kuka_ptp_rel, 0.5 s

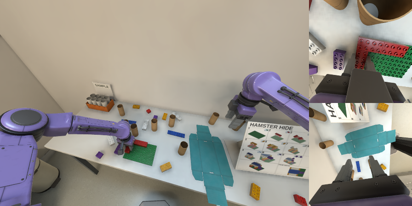R joints 104 79 91 110 -35 -130 4, 442 -378 307, 0 0 -100, -97 26 0, 51. L joints 104 30 43 102 -70 -57 65, 461 157 26, 1 0 -100, -27 -96 -1, 30. Torso joints 797. Base. Camera 132 -3 719, 74 -2 -68, -3 -100 0

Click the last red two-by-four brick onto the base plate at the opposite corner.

R: PTP_REL {A1 0.03, A2 0.21, A3 0.03, A4 0.26, A5 0.01, A6 0.01, A7 0.05}
L: PTP_REL {A1 3.12, A2 1.51, A3 0.18, A4 1.69, A5 2.94, A6 -1.77, A7 0.06}
L: GRIP(51.4)
